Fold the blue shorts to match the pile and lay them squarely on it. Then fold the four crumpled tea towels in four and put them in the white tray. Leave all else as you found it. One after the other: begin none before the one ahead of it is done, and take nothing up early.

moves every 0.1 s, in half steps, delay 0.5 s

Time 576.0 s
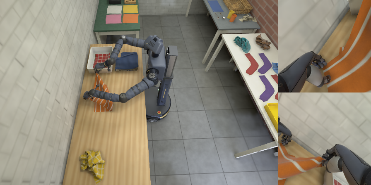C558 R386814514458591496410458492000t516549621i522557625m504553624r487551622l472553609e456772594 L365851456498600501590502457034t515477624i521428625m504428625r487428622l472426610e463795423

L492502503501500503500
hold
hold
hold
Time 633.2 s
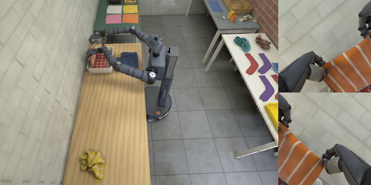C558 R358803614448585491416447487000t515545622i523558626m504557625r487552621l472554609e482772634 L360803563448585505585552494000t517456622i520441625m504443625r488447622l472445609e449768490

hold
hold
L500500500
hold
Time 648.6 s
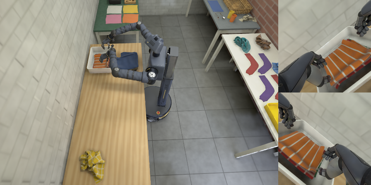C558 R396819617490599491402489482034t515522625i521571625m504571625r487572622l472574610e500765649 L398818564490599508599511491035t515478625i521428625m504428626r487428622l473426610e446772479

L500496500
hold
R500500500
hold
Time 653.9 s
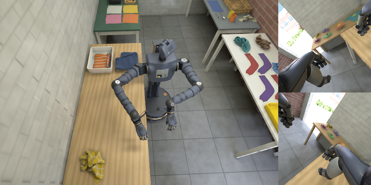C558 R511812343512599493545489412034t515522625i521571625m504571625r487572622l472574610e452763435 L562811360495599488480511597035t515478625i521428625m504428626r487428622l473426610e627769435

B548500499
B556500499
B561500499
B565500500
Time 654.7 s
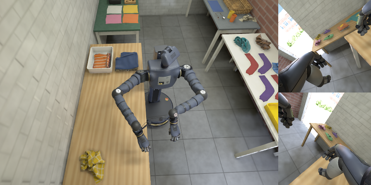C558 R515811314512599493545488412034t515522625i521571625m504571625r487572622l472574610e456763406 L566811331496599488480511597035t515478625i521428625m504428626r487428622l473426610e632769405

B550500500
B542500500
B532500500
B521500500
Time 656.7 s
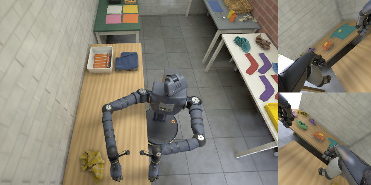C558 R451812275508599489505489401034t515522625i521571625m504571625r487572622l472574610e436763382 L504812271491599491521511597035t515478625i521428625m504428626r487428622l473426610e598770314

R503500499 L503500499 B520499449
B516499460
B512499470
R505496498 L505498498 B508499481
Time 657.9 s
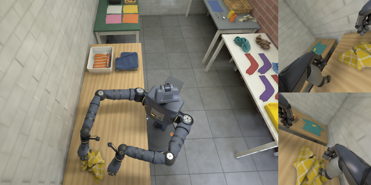C558 R401811303504599487473489404034t515522625i521571625m504571625r487572622l472574610e420764411 L450811281488599494552511585035t515478625i521428625m504428626r487428622l473426610e549770290

L502500501
hold
L500500500 B499500501
B494500508
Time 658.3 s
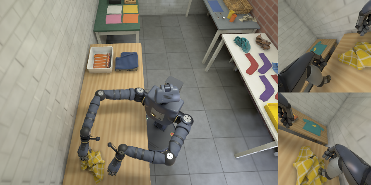C558 R401811303504599487473489404034t515522625i521571625m504571625r487572622l472574610e420764411 L450811281488599494551511585035t515478625i521428625m504428626r487428622l473426610e549770291

B485500521
R506496501 L504496500 B474499536
R509494500 L508494502 B465499547
L508494502 B458498555
R504496502 B452498564
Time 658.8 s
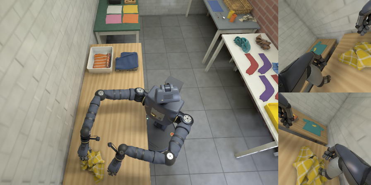C558 R401812303504599487473489404034t515522625i521571625m504571625r487572622l472574610e421764410 L450812281489599494551511585035t515478625i521428625m504428626r487428622l473426610e550770291

L502500501 B448497571
B447497574
B448497573
R500500500 B451497568
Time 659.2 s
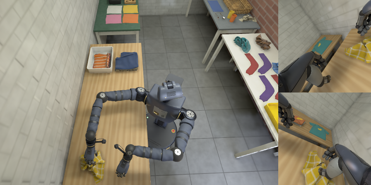C558 R426811293506599488487489401034t515522625i521571625m504571625r487572622l472574610e429764403 L477811279489599493538511592035t515478625i521428625m504428626r487428622l473426610e573770304

B456497562
B463498552
B471499540
R496502498 L496502498 B481499526
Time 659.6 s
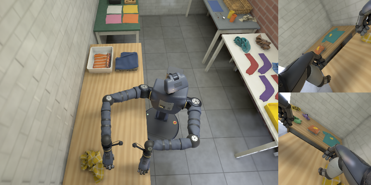C558 R459811288508599489506489401034t515522625i521571625m504571625r487572622l472574610e443763396 L513811284491599491520511597035t515478625i521428625m504428626r487428622l473426610e606770330

R494502499 L495502497 B491500513
L493502496 B502500504
R495504497 B512500502
B522500504
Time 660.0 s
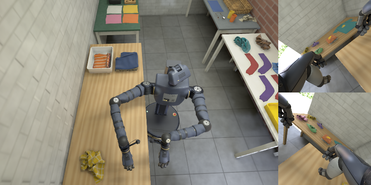C558 R493811289510599491525489404034t515522625i521571625m504571625r487572622l472574610e455763392 L546811295493599489502511599035t515478625i521428625m504428626r487428622l473426610e626770353

B531500505
B540500505
B548500504
B554500503
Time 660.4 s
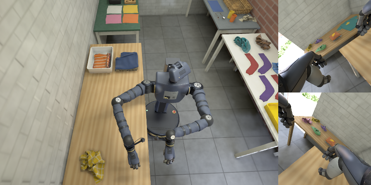C558 R494811289510599491526488404034t515522625i521571625m504571625r487572622l472574610e455764391 L547811296493599489500511599035t515478625i521428625m504428626r487428622l473426610e627770354

B560500502
B564500502
B567500502
B569500501
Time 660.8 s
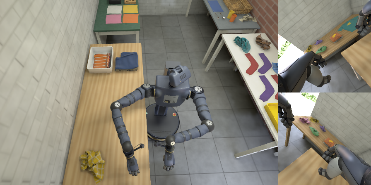C558 R494811275510599491527488404034t515522625i521571625m504571625r487572622l472574610e454764374 L547811282493599489500511599035t515478625i521428625m504428626r487428622l473426610e627770338

B569500501
B568500501
B565501501
B561501501
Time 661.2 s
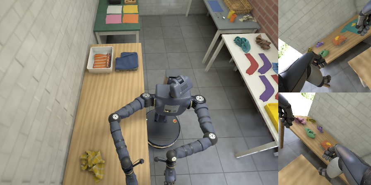C558 R493811249510599491527489404034t515522625i521571625m504571625r487572622l472574610e453764347 L546811256493599489499511599035t515478625i521428625m504428626r487428622l473426610e625770311

B555500500
B548500498
B540500500
B532500501
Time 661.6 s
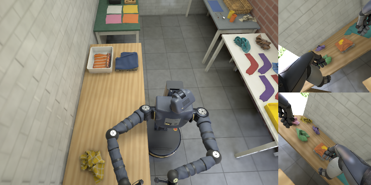C558 R492812219510599491527489404034t515522625i521571625m504571625r487572622l472574610e452764317 L545811226493599489499511599035t515478625i521428625m504428626r487428622l473426610e624770283

B523500500
B514500500
B505500498
B501500492
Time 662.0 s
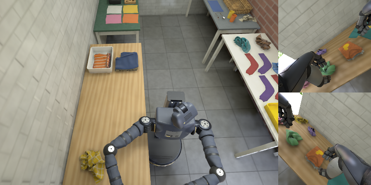C558 R491812196510599491527489404034t515522625i521571625m504571625r487572622l472574610e451764296 L544812203493599489499511599035t515478625i521428625m504428626r487428622l473426610e623770261

B500500483
B502500474
L496502498 B503500466
R496502500 B504500458
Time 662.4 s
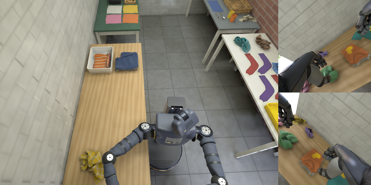C558 R491812187510599492528489405034t515522625i521571625m504571625r487572622l472574610e450764289 L544812194493599489499511599035t515478625i521428625m504428626r487428622l473426610e623770255

B504500451
R498498504 L498498504 B505500444
B506500437
B506500431
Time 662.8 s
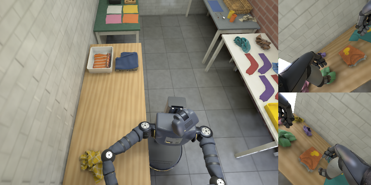C558 R482811191510599491522489403034t515522625i521571625m504571625r487572622l472574610e446764296 L535811196492599489504511599035t515478625i521428625m504428626r487428622l473426610e616770250

R497500501 B507500427
L499498502 B507500423
L499498502 B507500420
B507500418
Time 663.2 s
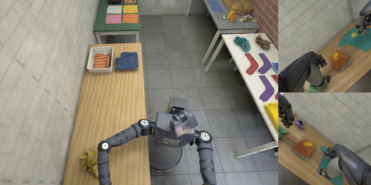C558 R453811207508599489505489401034t515522625i521571625m504571625r487572622l472574610e437764315 L507811202491599491522511597035t515478625i521428625m504428626r487428622l473426610e597770242

B508500417
B508500416
B508500417
B507500419
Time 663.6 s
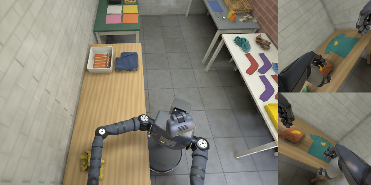C558 R426812230506599488485489402034t515522625i521571625m504571625r487572622l472574610e431764343 L477811214489599493540511591035t515478625i521428625m504428626r487428622l473426610e570770235

B507500422
B507500426
B507500431
B506500437
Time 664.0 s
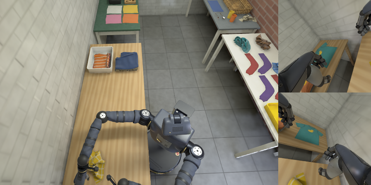C558 R398812265503599487462489408034t515522625i521571625m504571625r487572622l472574610e431764374 L444811237488599496561511578035t515478625i521428625m504428626r487428622l473426610e540770235

B505500443
R503498499 B505500451
B504500459
R500500496 L502500496 B503500467
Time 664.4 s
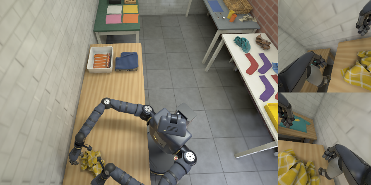C558 R382811303500599486442489419034t515522625i521571625m504571625r487572622l472574610e438764400 L420811266487599499577511562035t515478625i521428625m504428626r487428622l473426610e513770242

R500500496 B502500475
B502500484
R502498496 L502500496
hold
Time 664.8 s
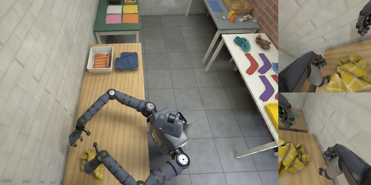C558 R375811334497599487429489431034t515522625i521571625m504571625r487572622l472574610e446764418 L406811291487599501587511548035t515478625i521428625m504428626r487428622l473426610e496770249

hold
hold
hold
hold
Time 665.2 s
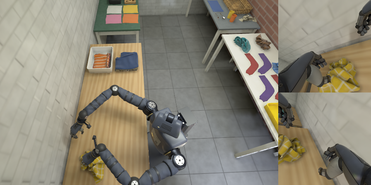C558 R374811343496599487425489435034t515522625i521571625m504571625r487572622l472574610e449764423 L403811299487599501590511543035t515478625i521428625m504428626r487428622l473426610e491770252

R504502497502494501500 L504500488500506500500
R506506496503486499500 L510500476498514499500
R512510495504478500500 L515502461497524496500
R515514492506474501500 L515504452498530495500
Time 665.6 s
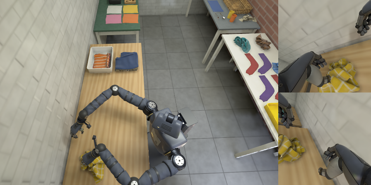C558 R374811343496599487425489435034t515522625i521571625m504571625r487572622l472574610e449764423 L403811298487599502590511543035t515478625i521428625m504428626r487428622l473426610e491770252

R515516492507470499500 L516506450498534495500
R516518490507470499500 L516508450498534495500
R516520490507470499500 L515510452497534496500
R518520491507470499500 L514512453497534496500e532510458
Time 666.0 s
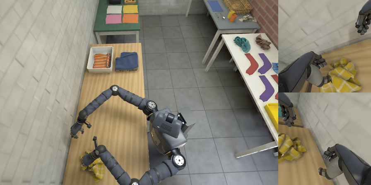C558 R375812342497599488430490429034t515522625i521571625m504571625r487572622l472574610e448765422 L404811295488599501592511537035t515478625i521428625m504428626r487428622l473426610e494771246

R518522491507470499500 L516514454498534495500
R519524489506470501500 L515514456498532495500
R519526489507470499500 L512516457497532496500
R519526489507470499500e492508480 L512516459496534496500
